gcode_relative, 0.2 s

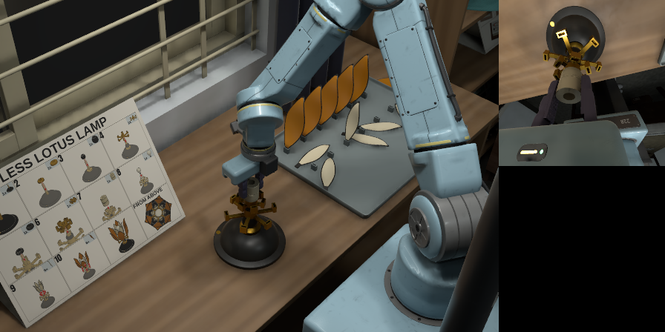R 460 29 172, 0 0 -100, -11 -99 0, 32. Base. Camera -205 781 1139, 50 -54 -67, -73 -69 2

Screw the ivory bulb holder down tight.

G91 G1 X-3.5 Y0.8 Z0.0 A0.1 B-0.1 C-13.1 S0.0
